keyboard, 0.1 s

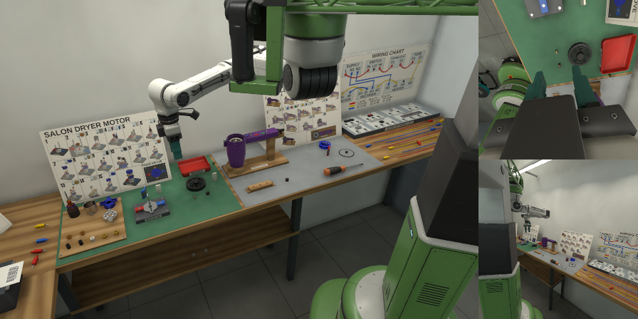R -242 571 927, 3 100 1, -37 0 93, 44. Base. Camera 793, -2 55 84, 100 3 0

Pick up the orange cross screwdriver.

> d24 f3 w6 l1
